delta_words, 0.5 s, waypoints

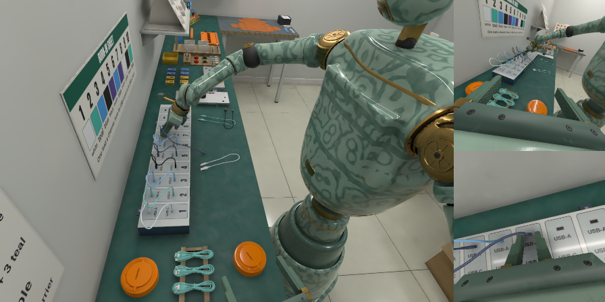R -209 651 828, -52 85 -7, -9 2 100, 23. L 96 490 199, -36 21 91, 93 1 37, 110. Base. Camera 717, 6 66 75, 100 -9 0

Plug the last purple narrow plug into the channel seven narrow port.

R right 37 up 70 near 1 tipaway 0 L right 0 B500500500
